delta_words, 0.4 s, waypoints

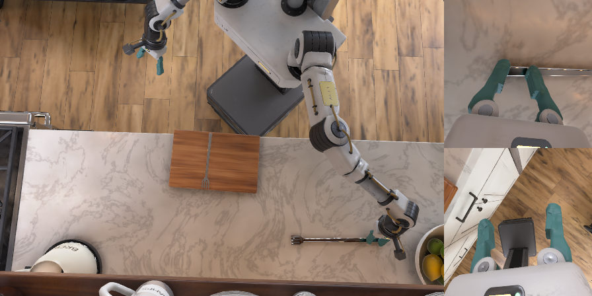R -221 1088 466, -27 91 -31, -76 0 65, 72. L 513 1213 -96, -9 89 -46, -98 0 19, 22. Camera 1243, 1 99 17, 100 -1 0

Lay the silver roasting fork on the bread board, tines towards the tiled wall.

R right 0 L left 1 down 12 near 2 tipaway 0 close 22
